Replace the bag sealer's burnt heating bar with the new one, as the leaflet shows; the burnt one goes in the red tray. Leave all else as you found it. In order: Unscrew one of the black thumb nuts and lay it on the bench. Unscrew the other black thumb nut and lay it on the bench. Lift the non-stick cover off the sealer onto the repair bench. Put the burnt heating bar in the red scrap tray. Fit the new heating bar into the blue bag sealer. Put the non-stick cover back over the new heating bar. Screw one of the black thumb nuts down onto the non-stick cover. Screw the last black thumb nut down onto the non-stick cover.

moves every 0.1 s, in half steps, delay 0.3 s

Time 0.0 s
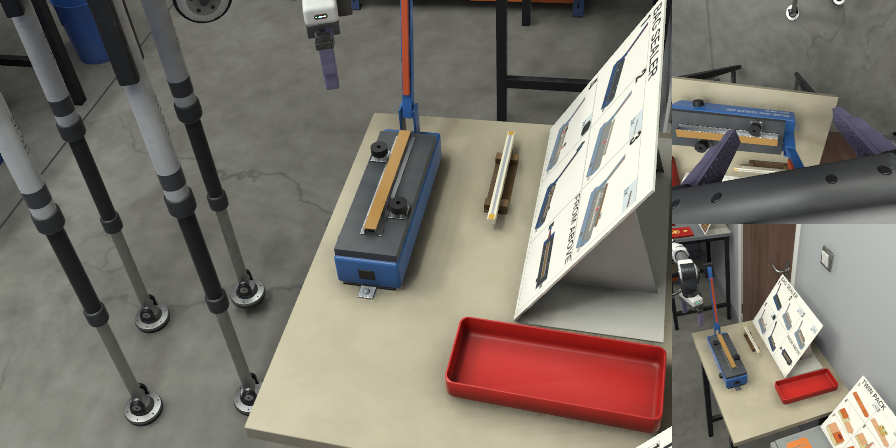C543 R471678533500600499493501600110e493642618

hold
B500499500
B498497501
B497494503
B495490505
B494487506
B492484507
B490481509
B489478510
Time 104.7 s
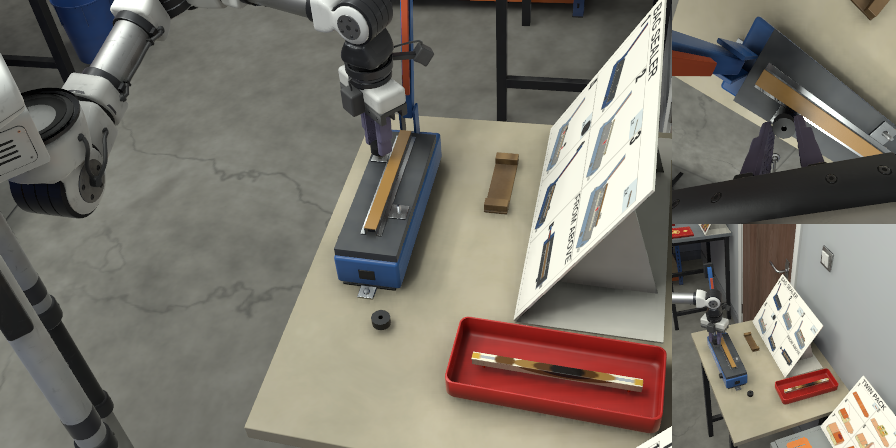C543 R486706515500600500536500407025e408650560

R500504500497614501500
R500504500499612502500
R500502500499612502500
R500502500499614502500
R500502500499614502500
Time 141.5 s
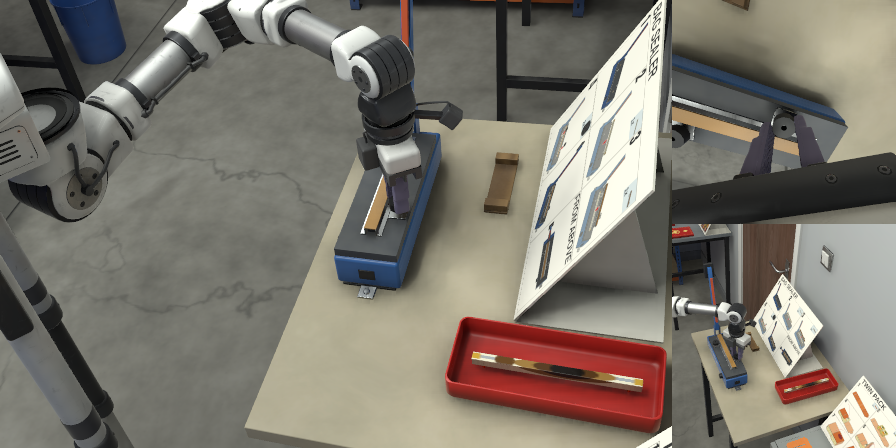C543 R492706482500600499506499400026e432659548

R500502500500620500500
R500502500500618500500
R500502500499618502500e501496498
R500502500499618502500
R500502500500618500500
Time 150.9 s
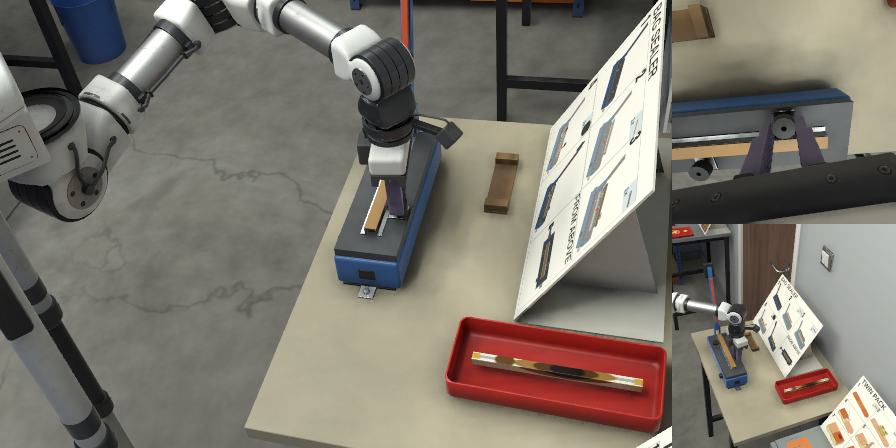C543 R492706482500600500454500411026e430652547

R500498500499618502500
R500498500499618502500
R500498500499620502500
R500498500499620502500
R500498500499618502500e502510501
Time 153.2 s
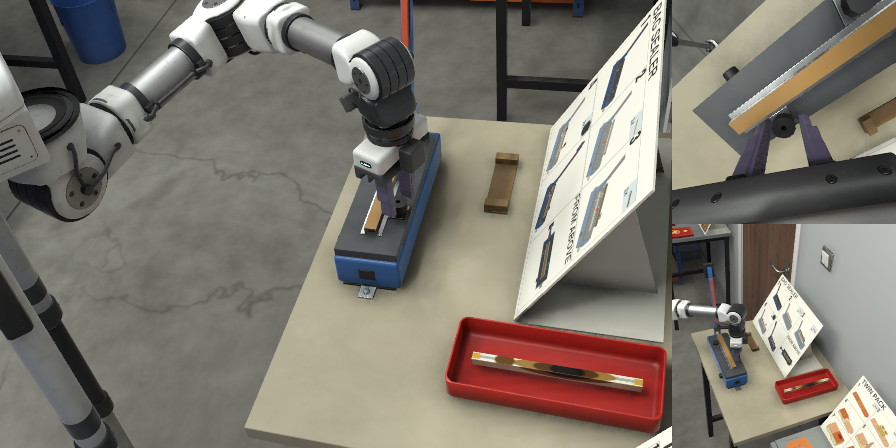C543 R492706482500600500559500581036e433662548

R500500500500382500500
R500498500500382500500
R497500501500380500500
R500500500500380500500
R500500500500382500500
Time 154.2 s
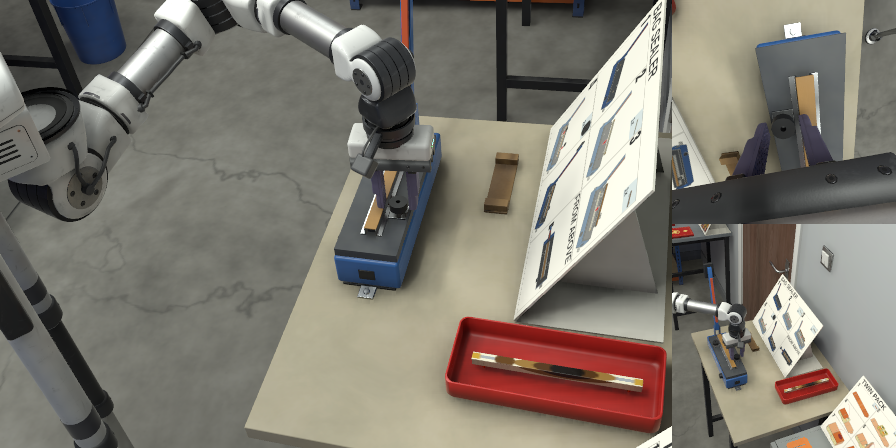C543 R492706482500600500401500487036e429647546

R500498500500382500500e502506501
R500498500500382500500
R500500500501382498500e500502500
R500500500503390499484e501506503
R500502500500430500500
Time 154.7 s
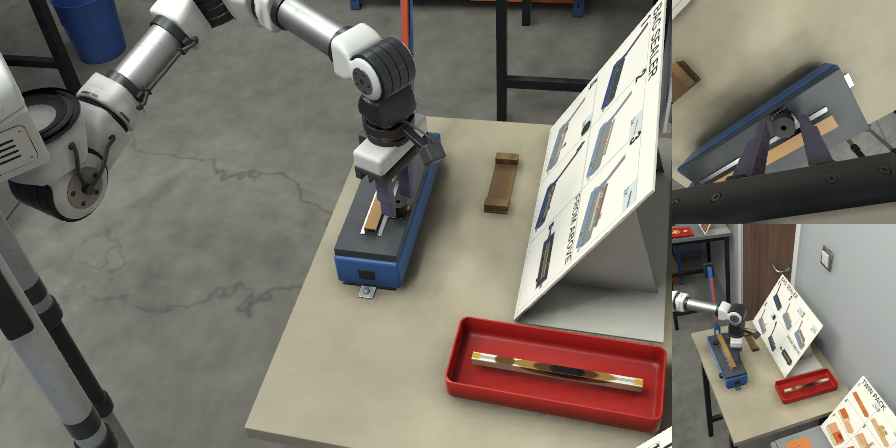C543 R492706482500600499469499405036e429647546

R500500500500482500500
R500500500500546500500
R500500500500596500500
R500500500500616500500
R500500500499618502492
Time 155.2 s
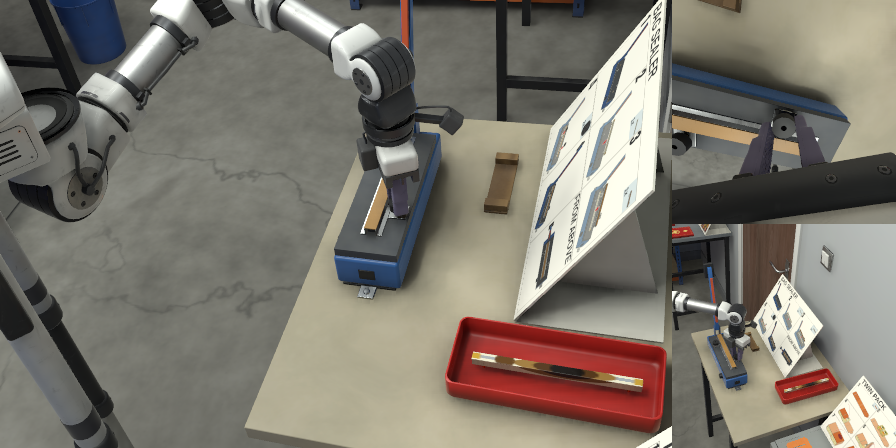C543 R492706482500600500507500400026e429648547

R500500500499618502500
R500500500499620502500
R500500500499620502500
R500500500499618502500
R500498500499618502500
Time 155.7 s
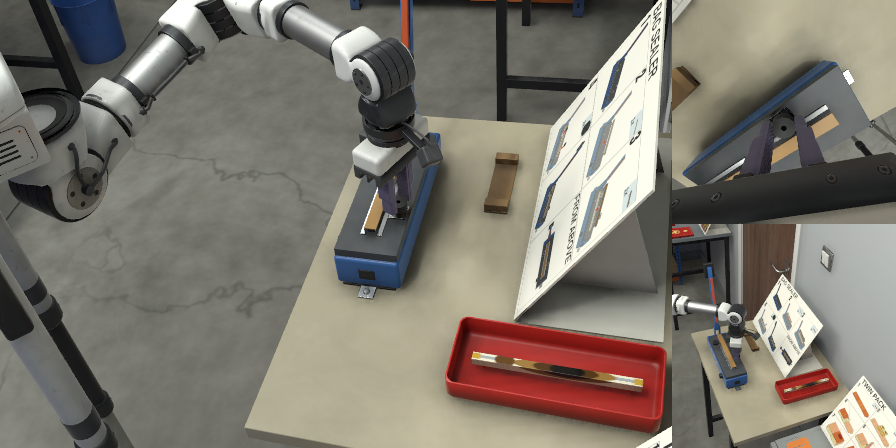C543 R492706482500600500420500440026e431656548

R500498500499620502500
R498498499499620502500e505510498
R498498499499618502500e501494498
R498500499501618503500
R498500499501620503500
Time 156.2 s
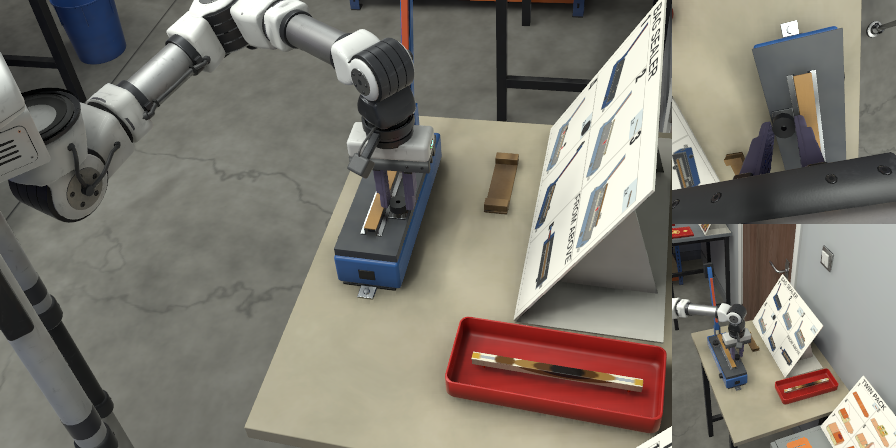C543 R492706482501600500411501546026e432662548

R498498499501620503500e503500497
R498498499501618503500e496484501
R497498501500618500500
R497498501500612500510
R497498501502570501509
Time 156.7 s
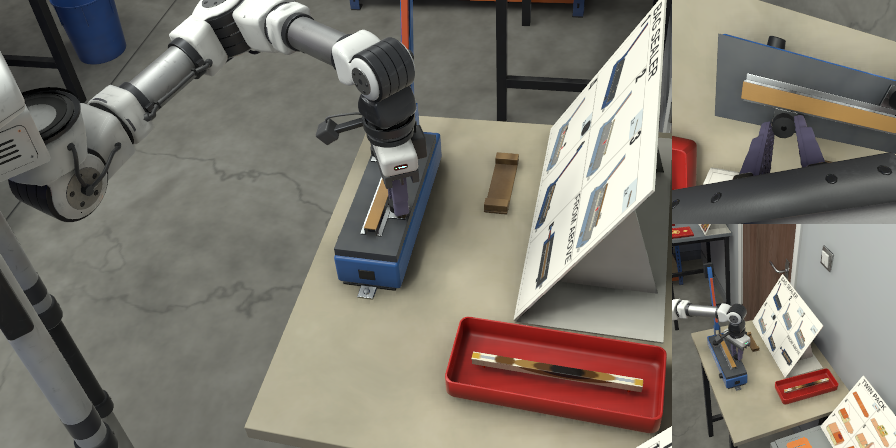C543 R492706482500600500514500599026e432661548

R497498501502524501500
hold
hold
hold
hold
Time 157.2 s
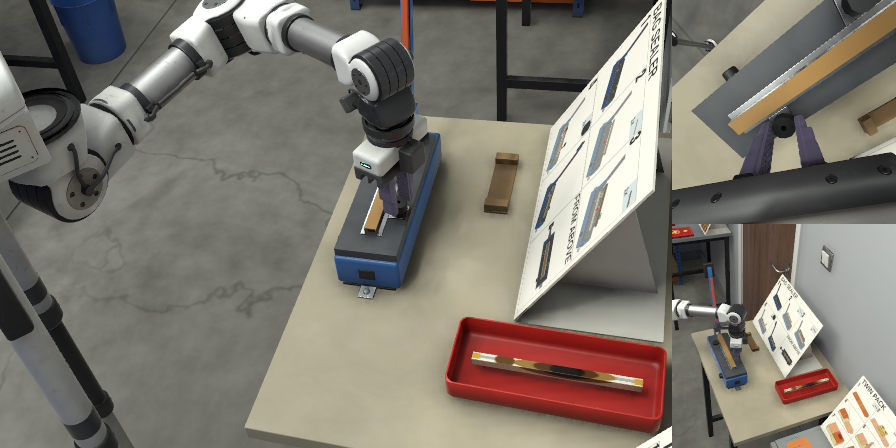C543 R492706482501600500563500578035e433663548

hold
hold
R500500500500450500500
R500500500500400500500
R500500500500384500500
R500500500500382500500
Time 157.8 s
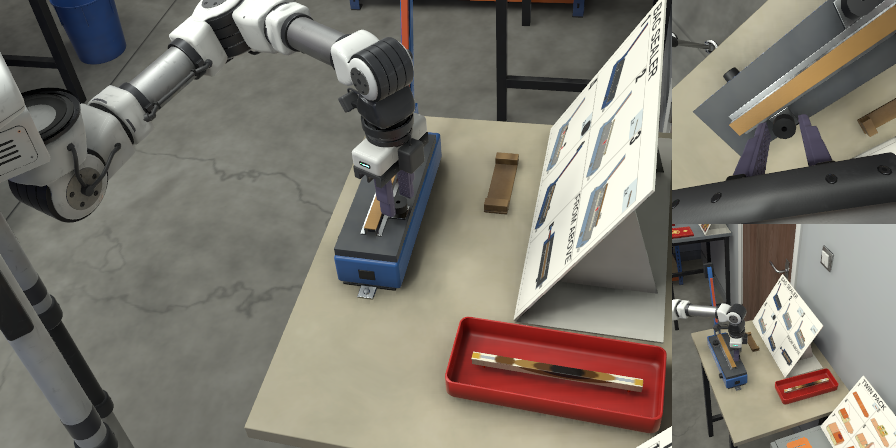C543 R492706482500600500550500587035e433662548

R500500500500380500500
R502500501501380498500
R500500500501382498500
R500500500500382500500
R500500500500382500500
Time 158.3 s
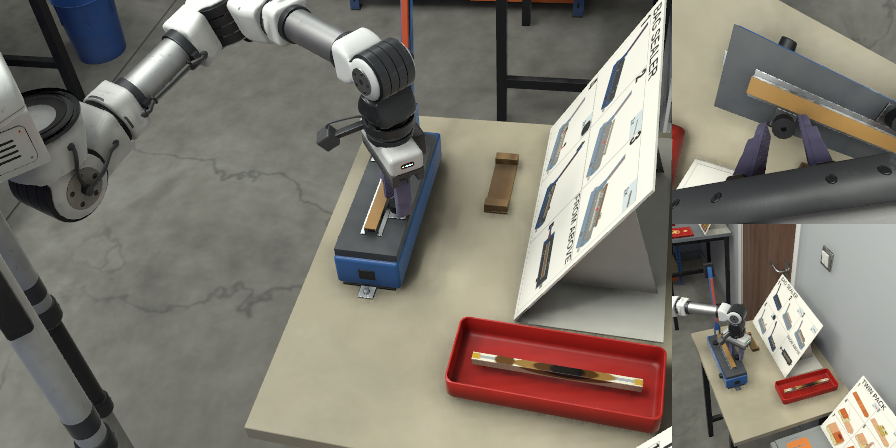C543 R492706482500600501435500576035e431655548

R500500500501382498500
R500498500501380498500
R500500500500380500500e496490499
R500500500500382500500e497498501
R500500500501382498500e496494501
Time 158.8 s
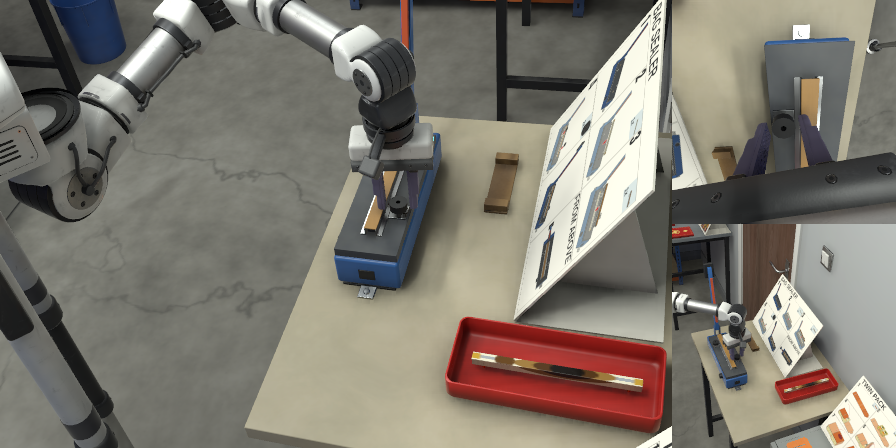C543 R492706482500600501403500475035e429647546

R500498500501382498500e499502502
R500498500501382498500
R500500500500380500500e499502502
R500500500500388500485e501508503
R500502500500430500500
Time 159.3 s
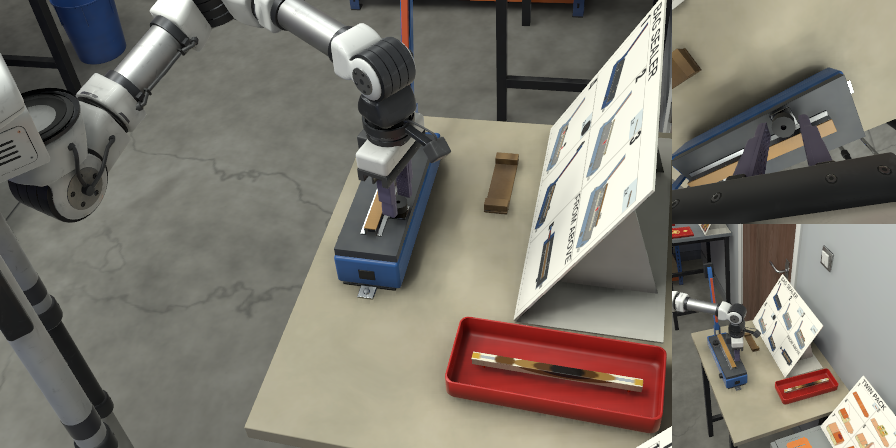C543 R492706482500600500469500405035e429646546

R500500500500484500500
R500500500500548500500
R500500500500596500500
R500498500500616500500
R500498500500618500492
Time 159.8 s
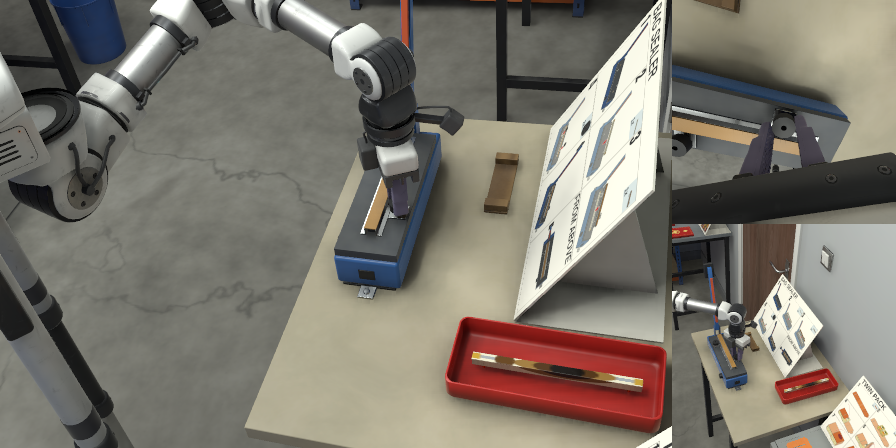C543 R492706482500600500506500400026e429648547

R500498500500618500500
R500498500500618500500
R500498500499620502500
R500498500499620502500
R500498500499618502500
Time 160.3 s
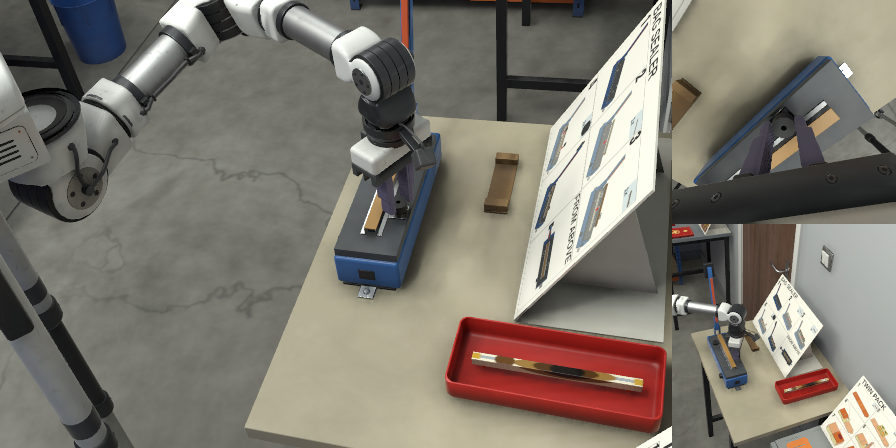C543 R492706482500600500409500459026e431656548

R500498500499618502500
R498498499499620502500
R498498499499620502500e501496498
R498498499499620502500
R498498499501618503500
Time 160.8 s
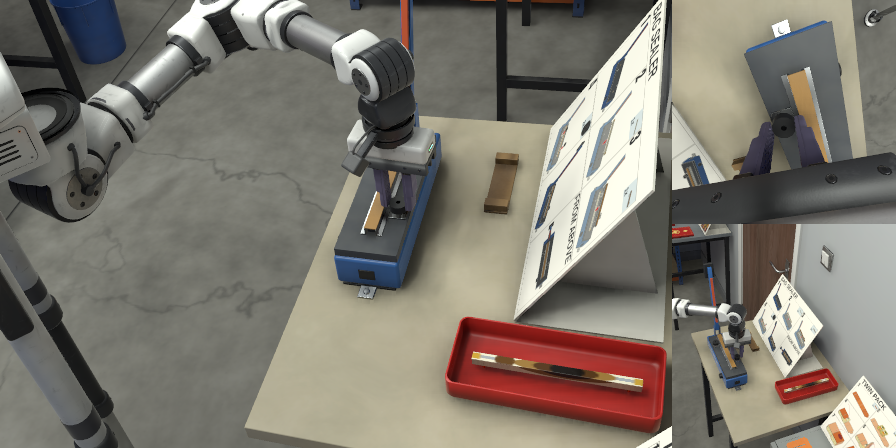C543 R492706482500600500417500556026e432662548

R498498499502618501500e502508501
R498498499500620500500e496484501
R497498501501620503500
R497498501501610503510
R497498501500568500509
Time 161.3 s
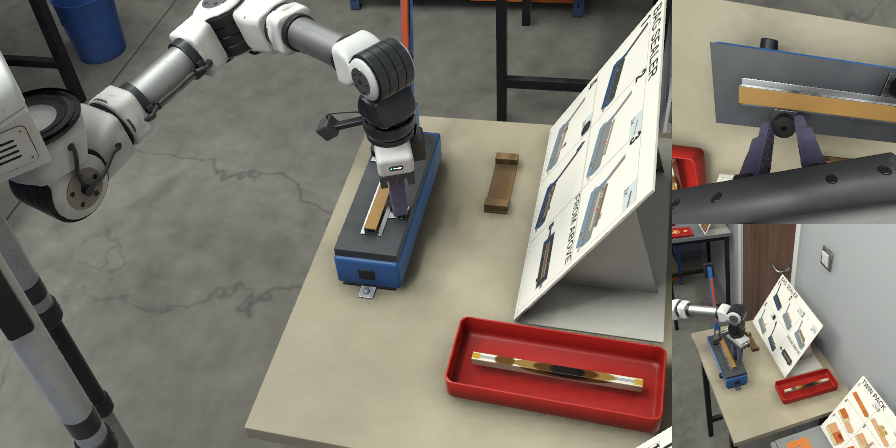C543 R492706482501600500525500597026e432662548

R497498501500524500500
hold
R501502498
hold
hold
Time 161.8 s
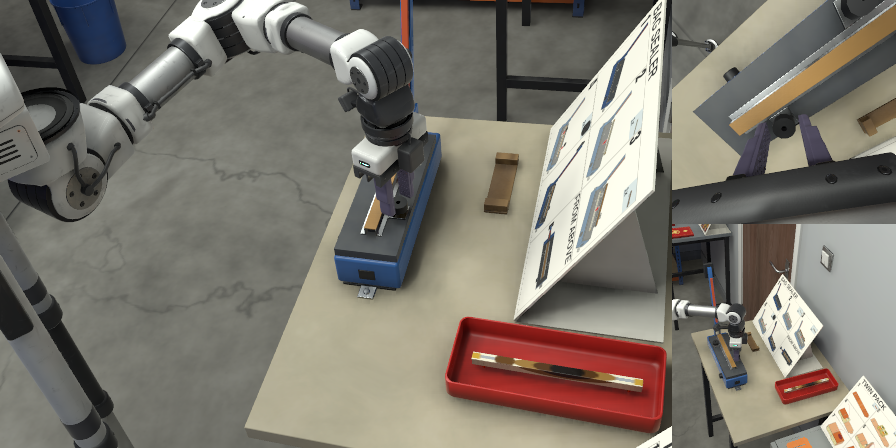C543 R492706482500600500562500578035e432663548

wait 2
R500500500500452500500
R500500500500402500500
R499500502500382500500
R500500500500380500500
R500500500500382500500
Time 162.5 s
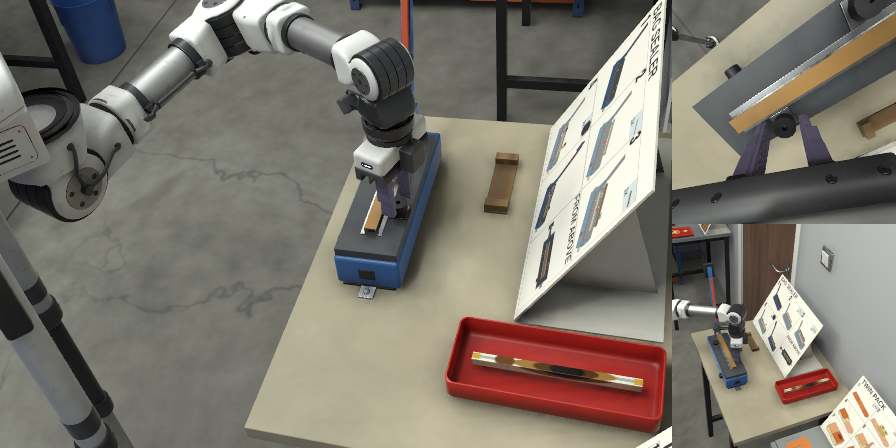C543 R492706482500600500541500591035e432661548

R502498501501382498500
R499498502500380500500
R500500500500380500500
R500500500500382500500
R500500500501382498500
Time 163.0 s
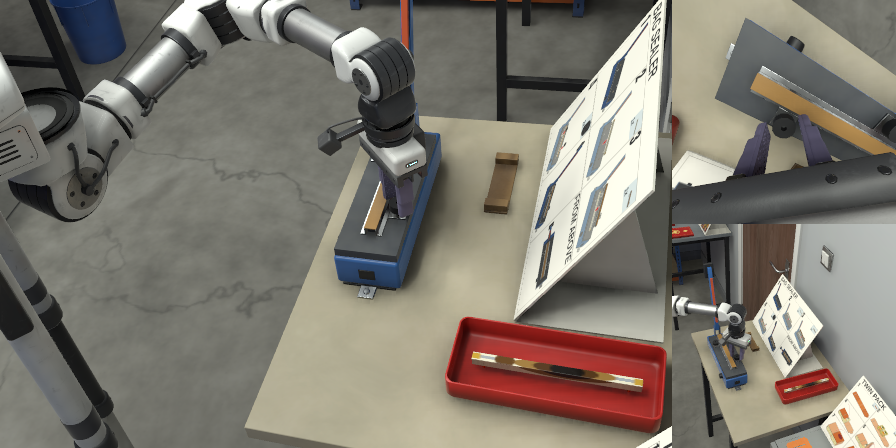C543 R492706482500600500427500569035e431654548

R500500500501382498500
R500500500500382500500e497486497
R500500500500380500500e498494499
R500500500500380500500e499504502
R500498500501382498500e499504502
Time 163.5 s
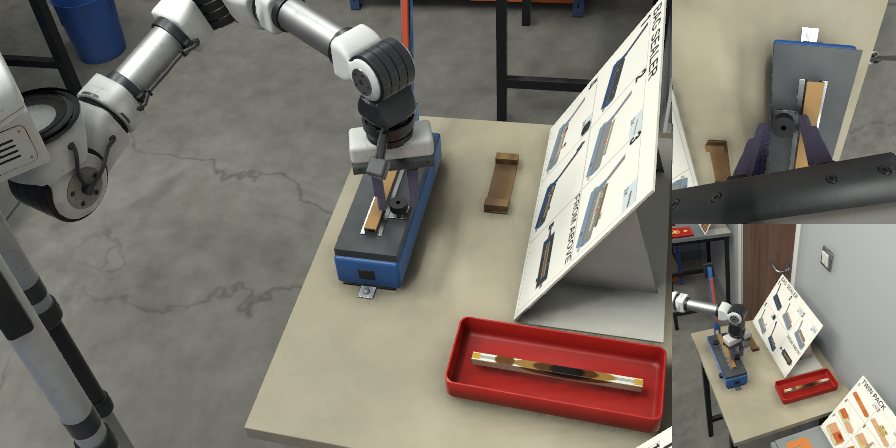C543 R492706482500600500406500465035e429647546

R500498500501382498500
R500500500500382500500e500500500
R498500499500382500500e502506501
R500502500500380500500e500502500
R500500500501388498481e500502500
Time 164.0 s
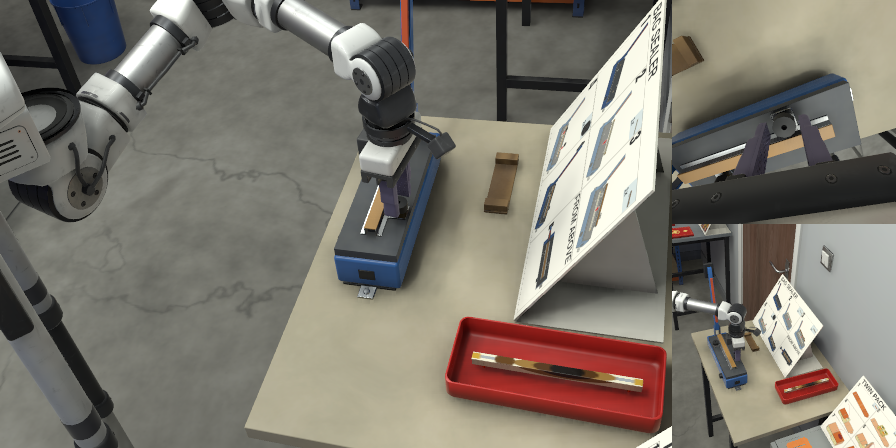C543 R492706482500600500491500400035e429647546

R500498500501430498500
R500500500500476500500
R500500500
hold
hold
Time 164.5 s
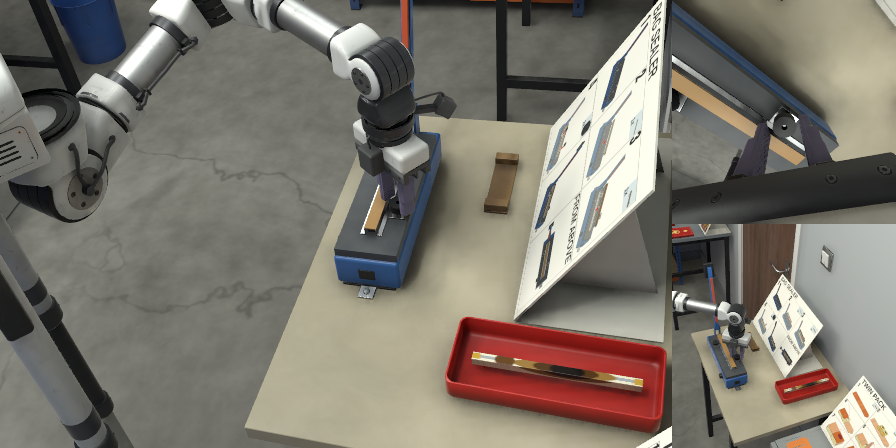C543 R492706482500600500562499422028e429647546

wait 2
R500500500502548501500
R500500500502598501500
R500500500499616502500
R499500502499616502500
R500500500500616500500
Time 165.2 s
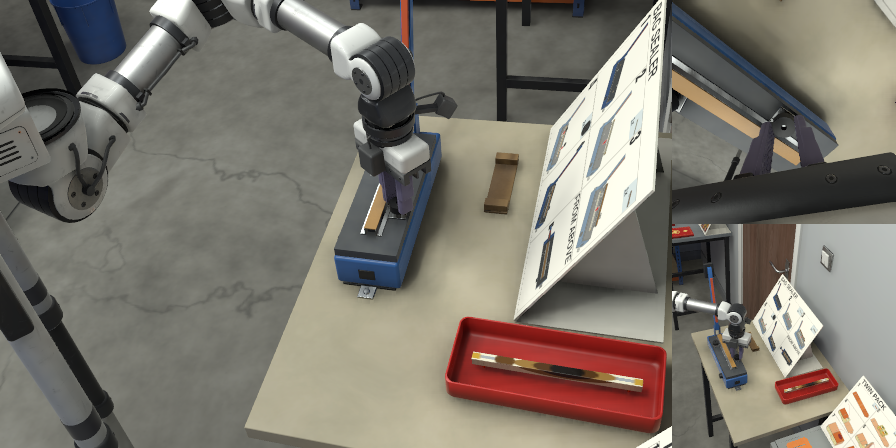C543 R492706482500600500541500409025e429650547

R500500500500616500500
R500500500500616500500e510532501
R500500500499616502500
R500500500499616502500
R500500500499616502500
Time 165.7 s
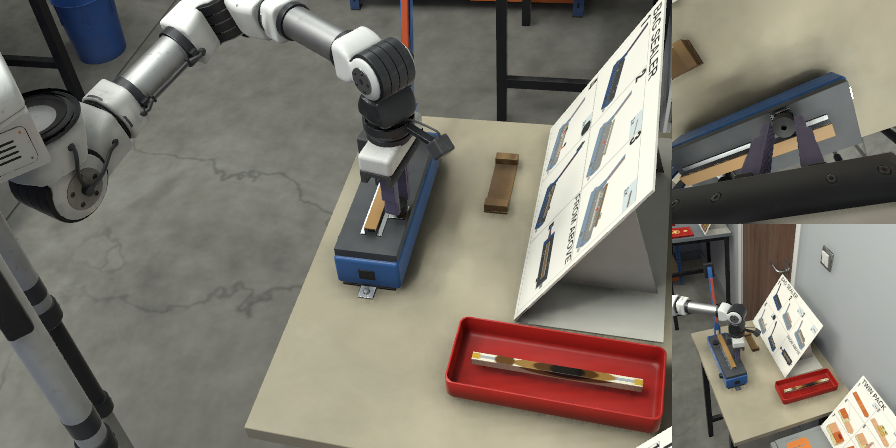C543 R492706482500600500438500422025e432658548

R500500500499616502500e502508501
R498500499499616502500e498490499
R498500499499616502500
R498500499501614503500
R498500499501598503500
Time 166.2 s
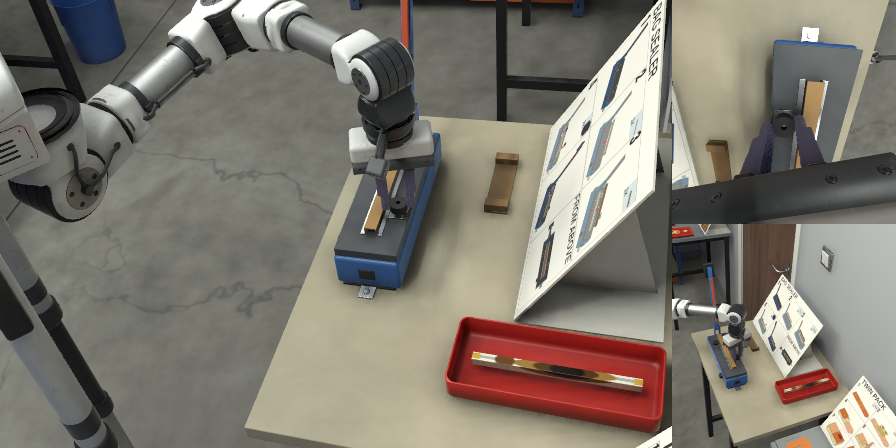C543 R492706482501600500402501520025e432661548

R498500499501584503500e501494498
R498500499501578503500e496478499
R498500499501576503500
R498500499501574503500
R498500499502572501500
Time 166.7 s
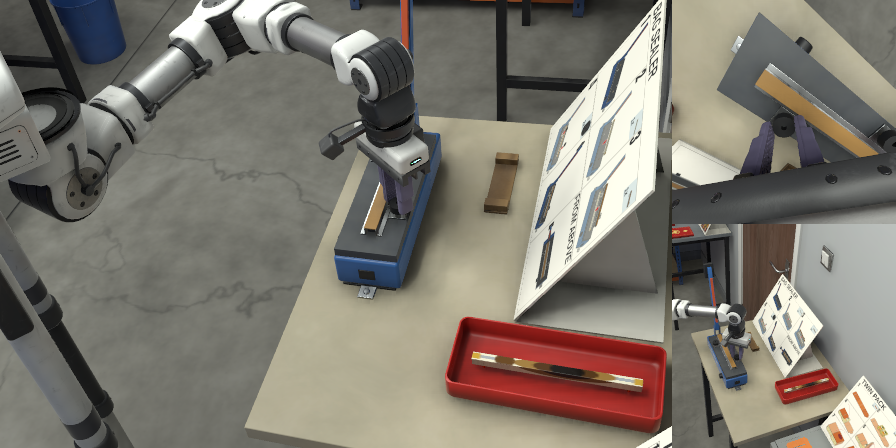C543 R492706482501600500457501590025e432661548

R498500499500556500500
R500500500500476500500
hold
hold
hold
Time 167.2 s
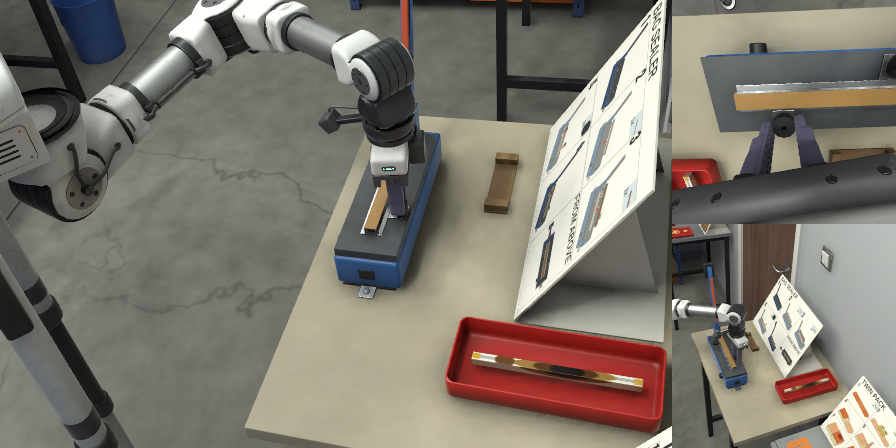C543 R492706482501600500510500600026e432662548

hold
R500500500500498500512
hold
hold
hold
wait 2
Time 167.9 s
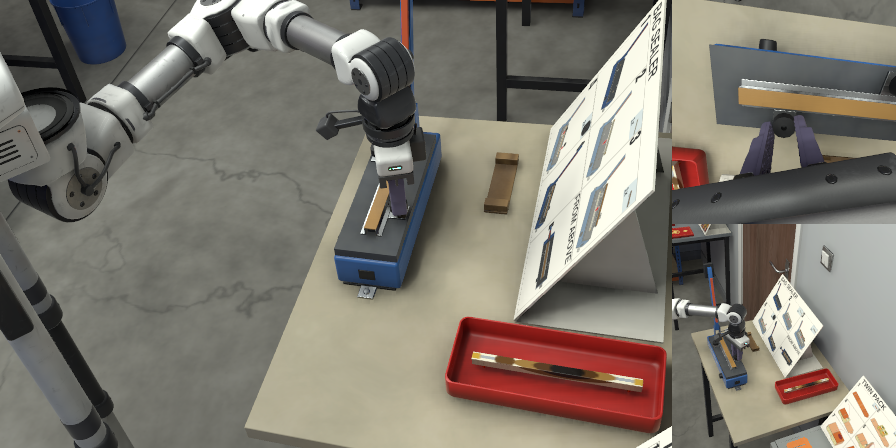C543 R492706482500600500493500600038e432662548

hold
R500478500500500500523
R498452499e494456494
R487428495e486430491
R474416491e484434490
R461416484
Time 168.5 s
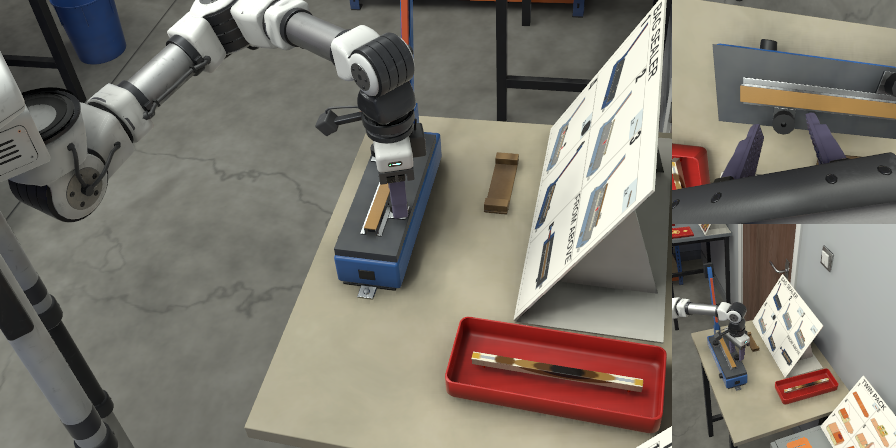C543 R492701482500600500493500600060e432657548

R453426483
R459444485
R472464490
R487484493
R496496499
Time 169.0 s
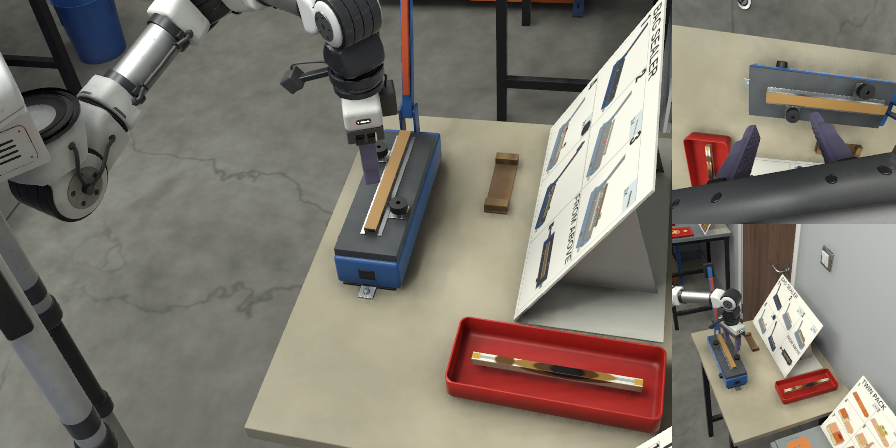C543 R482681478501600500493500600060e427644546

hold
hold
hold
hold
hold
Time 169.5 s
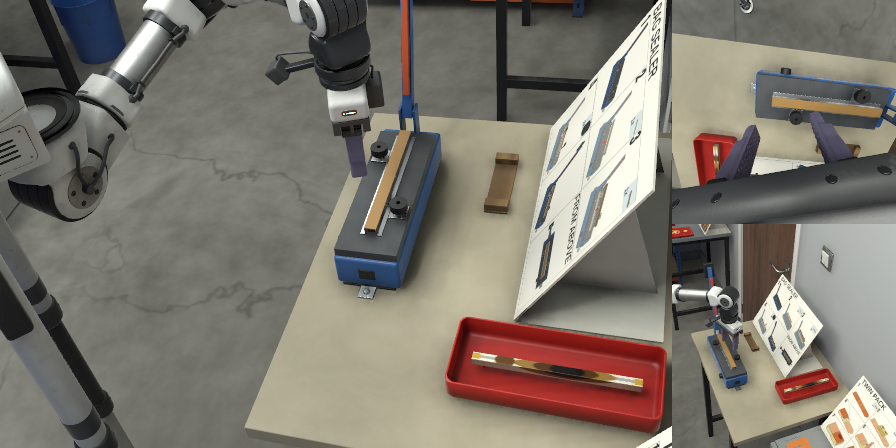C543 R480679477500600500493500600060e427643546

hold
hold
hold
hold
hold
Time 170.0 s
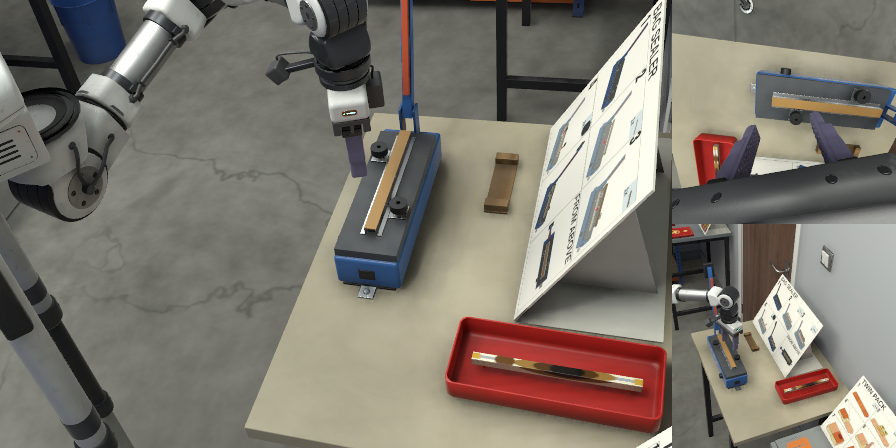C543 R480679477500600500493500600060e427643546

done
